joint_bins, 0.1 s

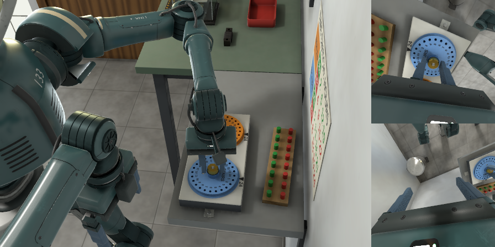R joints 102 34 -79 119 -73 100 -92, 344 -92 247, 0 0 -100, 0 100 0, 110. L joints 78 48 -87 112 -99 88 -7, 416 183 71, -1 0 -100, -95 -32 1, 33. Torso joints 415. Base. Camera 653 -404 885, -31 62 -72, 93 36 -9

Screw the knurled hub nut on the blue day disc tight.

128 128 128 128 128 128 128 255 126 128 131 128 127 129 167 76 128 128 128 128
